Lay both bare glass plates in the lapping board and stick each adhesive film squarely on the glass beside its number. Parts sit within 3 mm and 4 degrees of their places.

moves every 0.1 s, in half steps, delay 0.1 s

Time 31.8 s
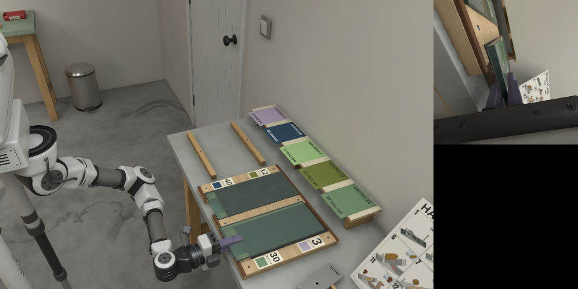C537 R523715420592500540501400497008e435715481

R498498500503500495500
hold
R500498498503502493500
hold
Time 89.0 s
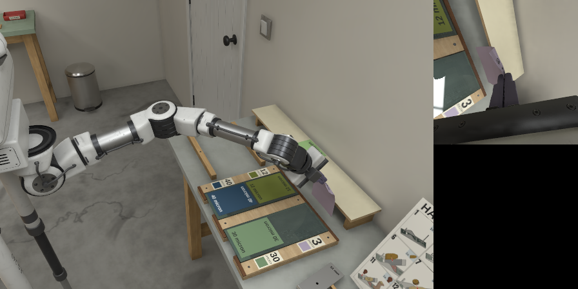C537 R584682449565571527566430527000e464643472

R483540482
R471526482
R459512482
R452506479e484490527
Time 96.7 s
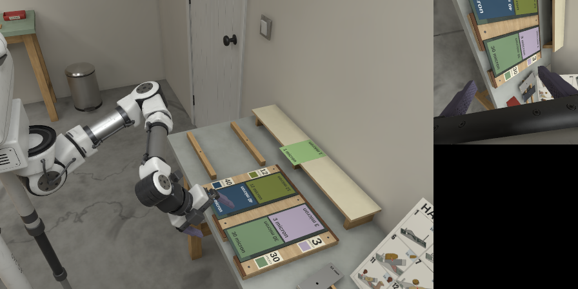C537 R504683413562575525569433529110e452634487

hold
hold
hold
hold
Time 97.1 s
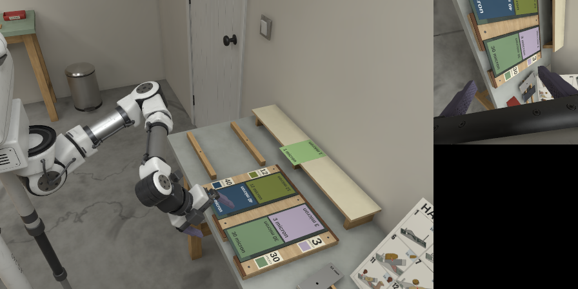C537 R504683413561575525569434529110e452635487

hold
hold
hold
hold
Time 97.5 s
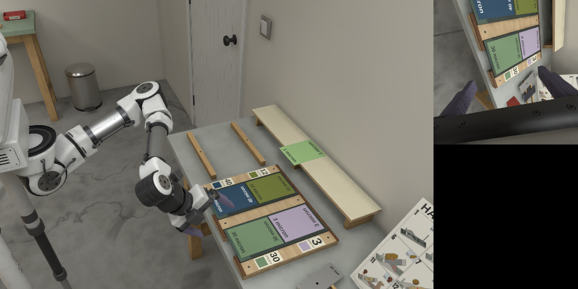C537 R504683413561575525569434529110e452635487

done
